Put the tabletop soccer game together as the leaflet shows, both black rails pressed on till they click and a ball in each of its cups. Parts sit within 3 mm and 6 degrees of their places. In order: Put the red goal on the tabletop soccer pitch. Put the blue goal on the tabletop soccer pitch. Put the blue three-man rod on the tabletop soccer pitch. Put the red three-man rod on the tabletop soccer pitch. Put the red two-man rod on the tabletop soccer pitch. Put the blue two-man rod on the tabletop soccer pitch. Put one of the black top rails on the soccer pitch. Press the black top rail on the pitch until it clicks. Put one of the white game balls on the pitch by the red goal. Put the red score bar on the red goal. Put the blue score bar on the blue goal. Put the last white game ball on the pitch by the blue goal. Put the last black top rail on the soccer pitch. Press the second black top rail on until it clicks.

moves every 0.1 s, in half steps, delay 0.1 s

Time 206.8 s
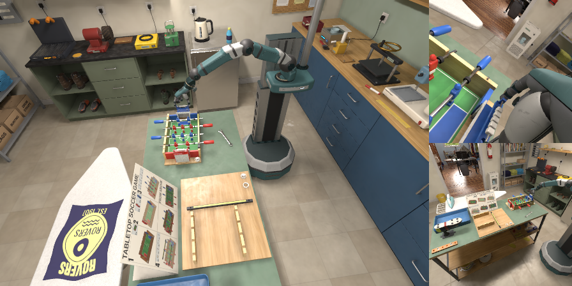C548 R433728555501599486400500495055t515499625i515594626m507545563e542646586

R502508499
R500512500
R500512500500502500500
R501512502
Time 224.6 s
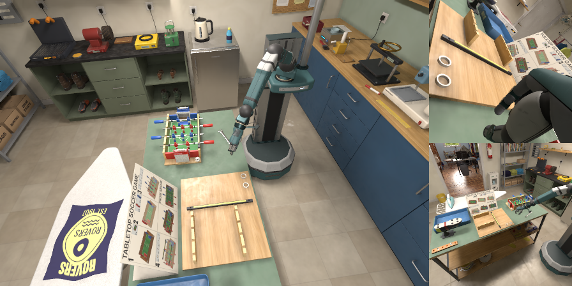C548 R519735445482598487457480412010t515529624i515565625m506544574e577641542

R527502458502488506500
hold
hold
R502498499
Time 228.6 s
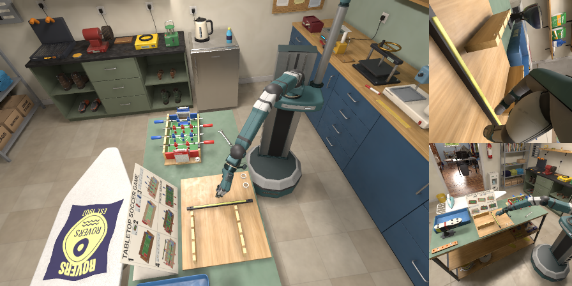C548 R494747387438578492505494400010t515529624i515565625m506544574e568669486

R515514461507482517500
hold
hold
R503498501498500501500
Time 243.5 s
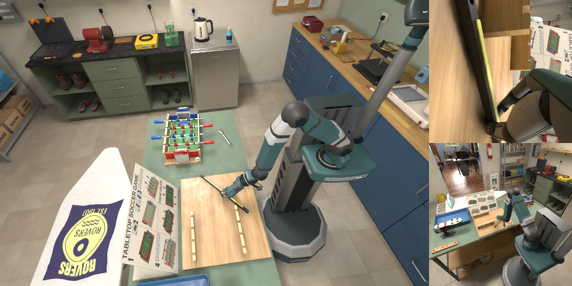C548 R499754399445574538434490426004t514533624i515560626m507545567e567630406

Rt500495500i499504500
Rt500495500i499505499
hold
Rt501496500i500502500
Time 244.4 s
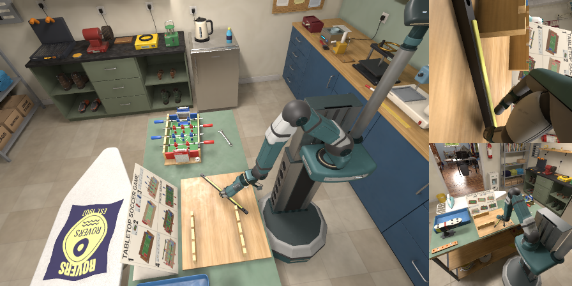C548 R499750399445574538434490426013t514526625i515565626m507545567e570626407

R500494500m500500502
Rm500500502
Rt500501500
Rt501500500i500502500m499500502
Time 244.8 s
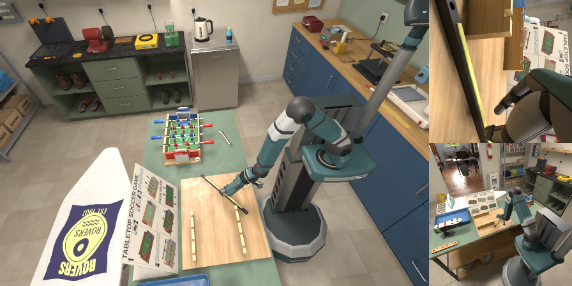C548 R499748399445575538434490426011t515528625i515565626m507544570e571625407

Rt500491501i500512502m499500512
Rt500476502i501524502m498512537
Rt500466499i504533499m498542550
Rt500469497i503526497m498557539
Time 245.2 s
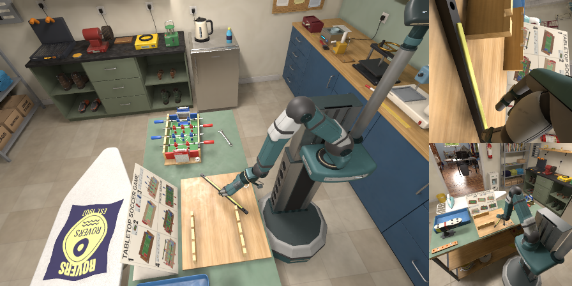C548 R499748399445575538434490426051t515507627i517590628m505557609e571625407

Ri505516496m500548516
Rm500525502
Rm500510499
hold
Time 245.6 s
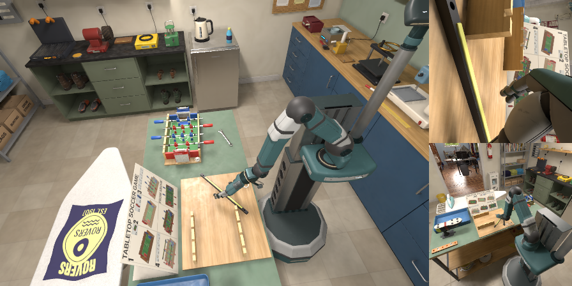C548 R499748399445575538434490426096t515488623i521602625m504604626e571625407

hold
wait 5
R502496499t500502501i500502500m500498501
R509478489500498500500t500516501i500491500m500487500
R520460476500494500500t500513501m500488500
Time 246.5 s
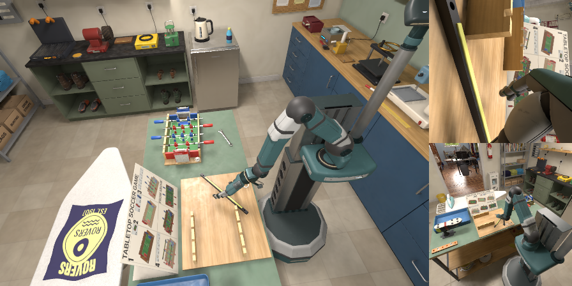C548 R499748399445575538434490426096t515489623i521602625m504605626e572624407

R544454455500488500500t501512501i500490500m500489500
R563458436500482500500i500490500m500488500
R572462422500478500500t500504499i500490500m500488500
R575464418500476500500t500507499i500490500m500488500
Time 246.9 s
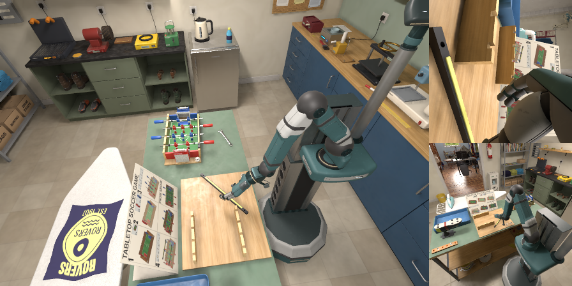C548 R509739389442574533441490420068t515504625i521587626m504588625e583616403

R577466418500476500500t500508500i500490500m500488500
R574472420499476498500t500509500i500489500m500488500
R563494433499480498500t500510500i500487500m500488500
R547514448499484498500t500510500i500493500m500495500
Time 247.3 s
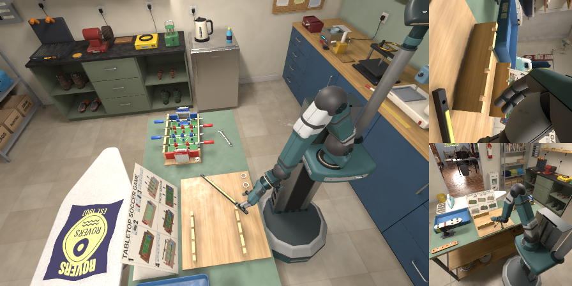C548 R523732373437574523455490411044t515513625i521573626m504572626e594610399

R525518469500490500500t500511500i500493500m500494500
Rt500511500
Rt500503499i500495499m500496499
Rt500504499i500499499
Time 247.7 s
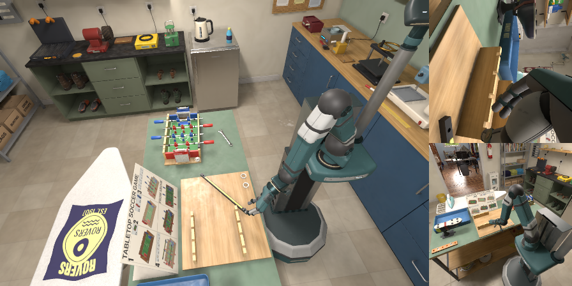C548 R528735367436574519460490409022t515527625i521564626m504565625e593612397

hold
hold
B498500500
B490500500
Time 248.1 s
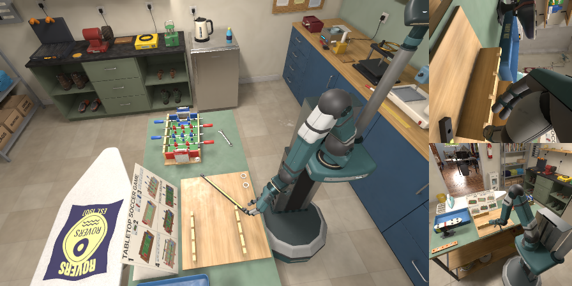C548 R528735367436574519460490409020t515528624i521564625m504564625e593612397

B479500500
B466500501
R501498504 B456500502
B447500502
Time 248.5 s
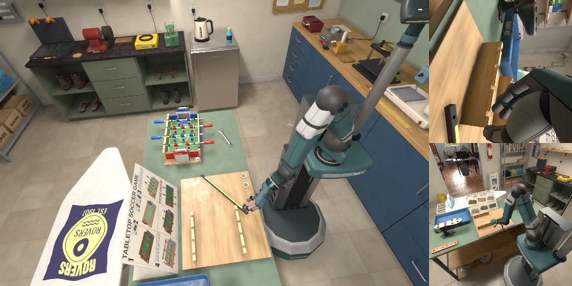C548 R527735379436574519461490409020t515529624i521564625m504564625e592612409

B440500502
B434500502
B430500502
B429500503
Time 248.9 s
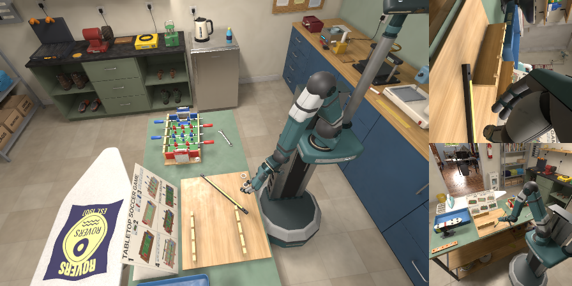C548 R525735405436574519461490409020t515529624i521564625m504564625e590612435

B430500503
B432500503
B437500502
B444500502
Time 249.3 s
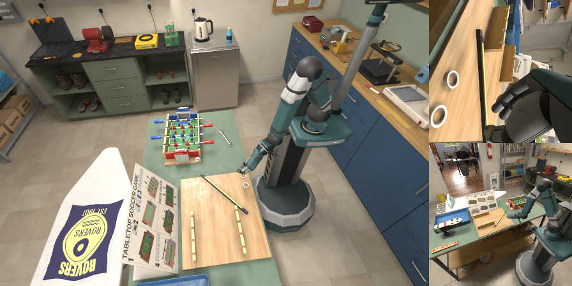C548 R524735429436574518462489408020t515529624i521564625m504564625e588612462

B453500501
B463500501
B474500501
B485500501
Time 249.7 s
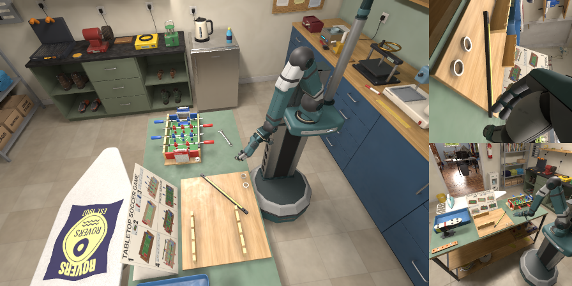C548 R522735447436574518462489408020t515529624i521564625m504564625e587612478

B495500498
B500500491
B501500481
B500500470
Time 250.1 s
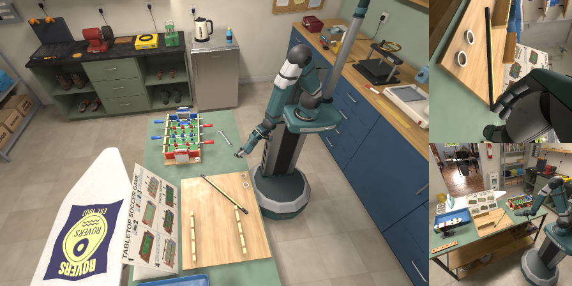C548 R521735450436574519461490409020t515529624i521564625m504564625e586612480

R499500503 B500500461
B500500452
B500500444
R498500501 B500500436
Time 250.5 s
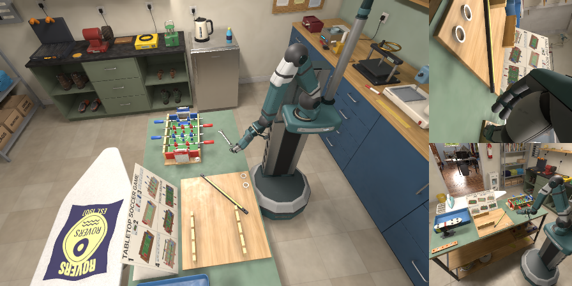C548 R513735465439574528449490415020t515529624i521564625m504564625e581612485

B500500430
B500500425
B500500421
R501500502 B500500417
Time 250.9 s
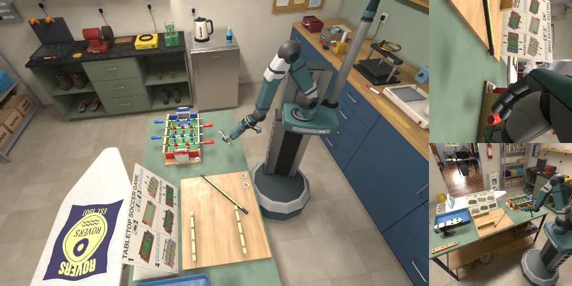C548 R506735486445574538434490426020t515529624i521564625m504564625e576612495

B500500414
B500500413
B501500413
B501500415
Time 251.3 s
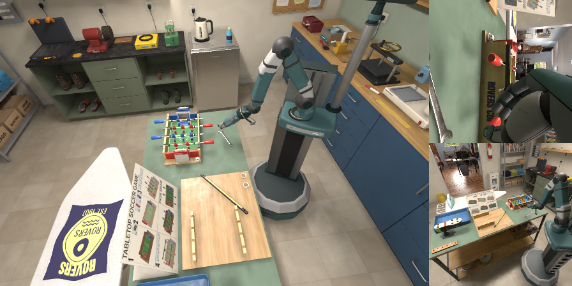C548 R502735515456574551418490444020t515529624i521564625m504564625e572612507

B500500418
B500500422
B500500426
B500500433
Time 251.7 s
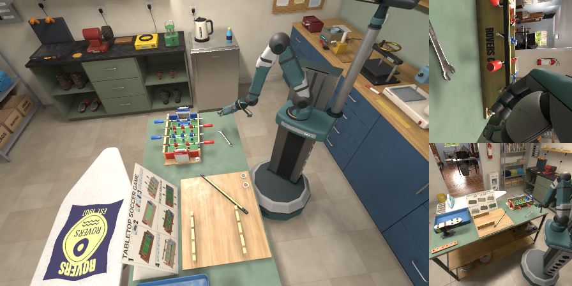C548 R505735543469574559407490464020t515529624i521564625m504564625e572612518

B500500439
B500500448
R500500500 B500500456
B500500465
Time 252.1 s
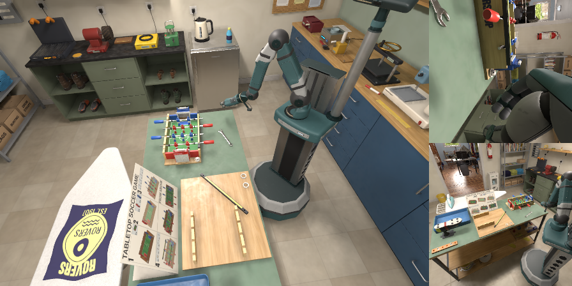C548 R512735562479574564403490480020t515529624i521564625m504564625e573612526

B500500474
R499500498 B500500485
hold
hold
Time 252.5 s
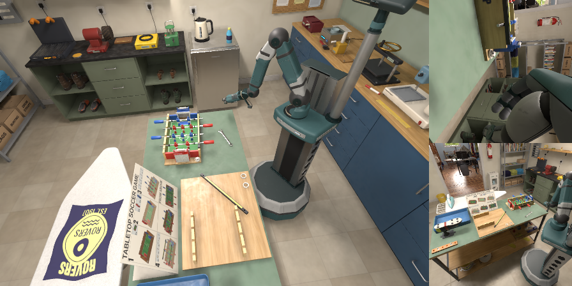C548 R515735569483574565402490486020t515529624i521564625m504564625e573612529

hold
R481498476496494501500 B500500500
R461498449491490501500
R444496425488486501500
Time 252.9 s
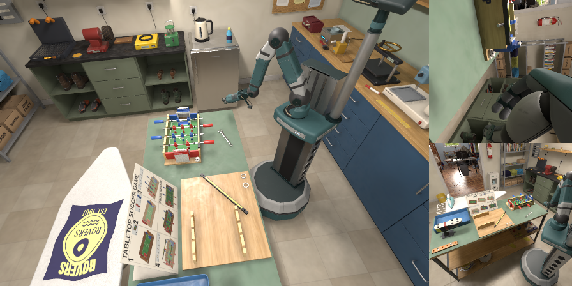C548 R512735566481575563402489484020t515529624i521564625m504564625e573611527

R435496416486484500500
R431496409484484499500
R428496406484484499500
R432496401484484499500
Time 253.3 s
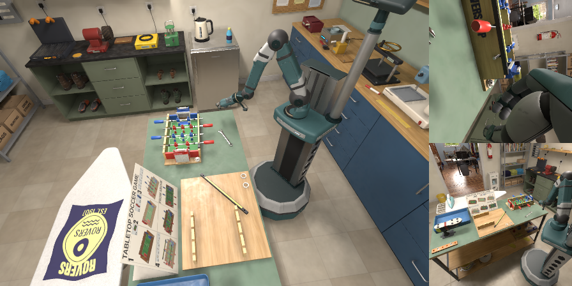C548 R499734549476581553404488475020t515529624i521564625m504564625e570611520

R437496398484484499500
R447498394484484499500
R456498390485484496500
R463496385485484496500
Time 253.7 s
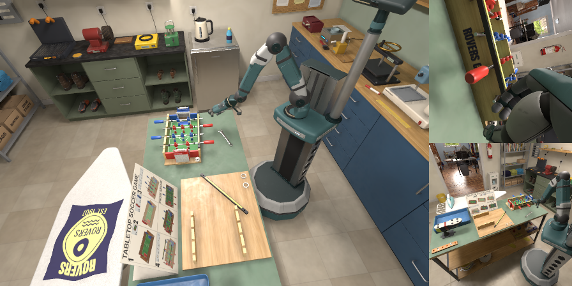C548 R488734529472586542407486466020t515529624i521564625m504564625e567612513

R465496386485486496500
R465496386487486495500
R465498386487486495500
R473498383487486495500
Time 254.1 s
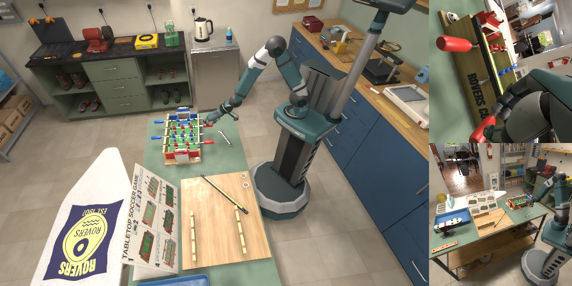C548 R479733504472591530411486457020t515529624i521564625m504564625e565613505

R482498381488486493500
R491496380488486493500
R500496379488486493500
R505496380490486492500
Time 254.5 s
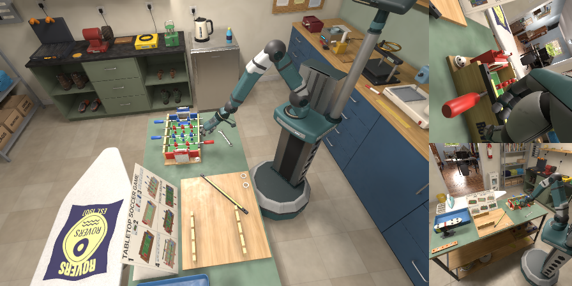C548 R477733483474594521414487451020t515529624i521564625m504564625e564614497

R506498382490488492500
R506498382490488492500
R508498381490488492500
R514496382492488491500
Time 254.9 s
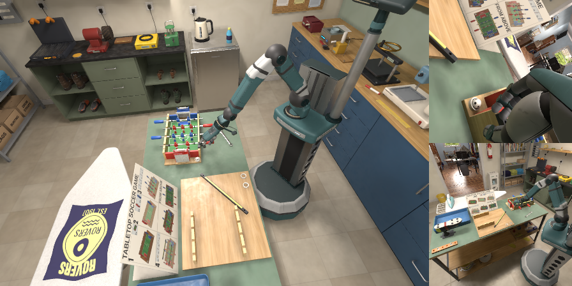C548 R478733457478597512418488444020t515529624i521564625m504564625e564616489

R522498383492488491500
R531498386492488491500
R540498388493488490500
R544496390494488492500
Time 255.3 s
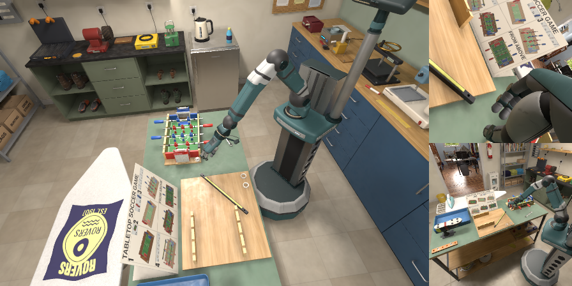C548 R483732437483598506422490438020t515529624i521564625m504564625e565618481

R546498391494488492500
R546498391494490492500
R545500392494490492500
R542512399496490491500
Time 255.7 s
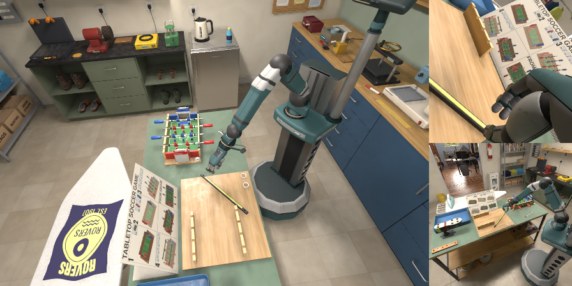C548 R491732415489599502427493433020t515529624i521564625m504564625e567620473

R537526412497492492500
R525548441497496495500
R514562471
R506564491499500498500
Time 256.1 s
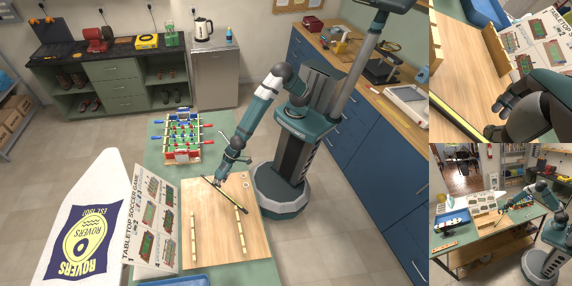C548 R498739400493600500429495429020t515529624i521564625m504564625e565627465

R503554498
R502530499
R500510500
hold
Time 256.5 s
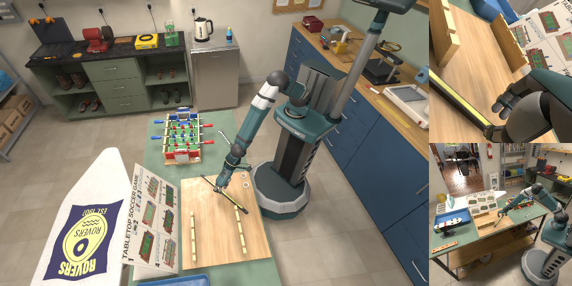C548 R498748400494600499429495429020t515529624i521564625m504564625e562631462

hold
R500514500
R500526500499500503500
R500530500
